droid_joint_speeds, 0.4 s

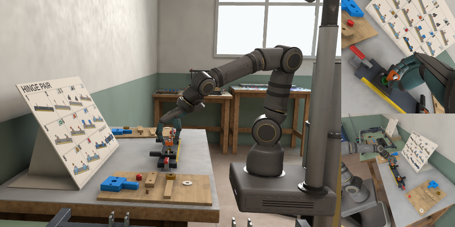R joints 14 -16 40 124 -11 35 34, 407 153 70, 0 -1 -100, 100 0 0, 20, tips 14 21 104, 21 54 105, 6 55 105. Torso joints 402. Base. Camera 336 1143 327, 7 -98 -17, -100 -7 2

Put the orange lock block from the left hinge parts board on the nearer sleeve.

[0.03, 0.02, 0.04, 0.07, -0.05, -0.08, 0.07, 0.93, 0.000, 0.000, 0.000, 0.000, 0.000, 0.000, 0.000, 0.000, 0.000, 0.000, 0.000, 0.000, 0.000]
